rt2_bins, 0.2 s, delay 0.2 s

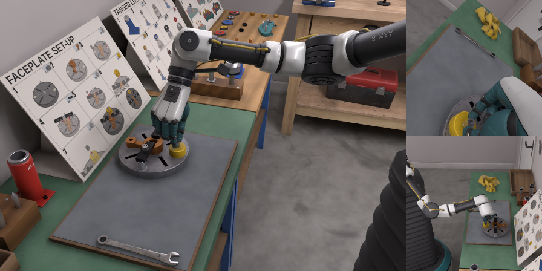R 442 -478 80, 0 -1 -100, 56 83 -1, 2, tips 15 34 124, 16 59 126, 6 43 74, -10 41 66, -21 39 60. Base. Camera 520 268 633, -15 -80 -58, -98 19 0

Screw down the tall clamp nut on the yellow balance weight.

0 128 128 129 128 128 72 254 128 128 128 128 128 128 128 128 126 128 128 126 128 129 127 128 128 128
